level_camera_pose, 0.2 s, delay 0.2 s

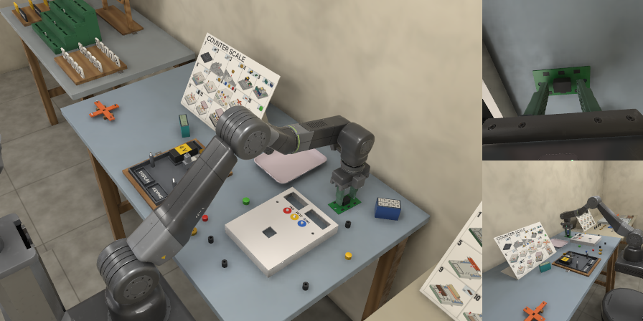R 310 1021 1004, 0 100 0, 85 0 53, 44. Base. Camera 1050, -1 65 76, 100 1 0
R577755501500600500585500553044 B500500500

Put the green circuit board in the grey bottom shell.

R577758501500600500585500553004
